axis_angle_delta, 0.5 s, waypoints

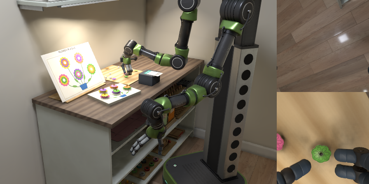R 375 -545 833, 0 -2 -100, -13 99 -2, 29, tips 0 -24 129, 12 22 130, -12 22 130. L 566 326 765, 32 -11 -94, -95 -7 -31, 126, tips 0 75 145, 12 -74 147, -12 -74 147. Base. Camera 1011 1373 1538, -33 -86 -39, -94 35 1

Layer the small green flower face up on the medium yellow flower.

right position: -0.1 -0.3 -2.0; rotation: -0.96 0.18 -0.22 0.1; gripper: 2.9; thumb: 0.0 0.0 0.0; index: 0.0 0.0 0.0; middle: 0.0 0.0 0.0
left position: 0.0 0.0 0.0
base: 0.0 0.0 0.0
